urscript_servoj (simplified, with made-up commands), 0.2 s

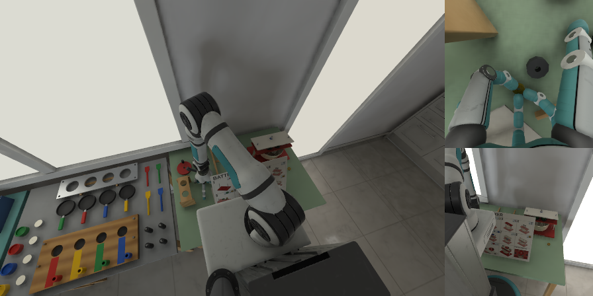R joints -23 62 113 -3 4 114, 432 157 804, 0 0 -100, 3 -100 0, 16, tips 0 -16 131, 106 -34 135, 9 13 131, -10 13 131, -107 -35 134. Torso joints 860. Base. Camera 11 169 1794, 54 -16 -83, -28 -96 0
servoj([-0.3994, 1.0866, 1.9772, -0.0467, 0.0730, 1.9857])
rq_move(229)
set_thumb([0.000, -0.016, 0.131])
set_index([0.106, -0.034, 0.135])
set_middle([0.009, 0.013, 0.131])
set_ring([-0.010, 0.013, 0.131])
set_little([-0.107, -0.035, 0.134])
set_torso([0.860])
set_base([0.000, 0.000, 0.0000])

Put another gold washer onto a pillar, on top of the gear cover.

servoj([-0.3876, 0.9984, 2.0352, -0.0349, 0.1028, 1.9615])
rq_move(253)
set_thumb([0.000, -0.005, 0.123])
set_index([0.100, -0.032, 0.140])
set_middle([0.003, 0.003, 0.123])
set_ring([-0.003, 0.004, 0.123])
set_little([-0.101, -0.033, 0.139])
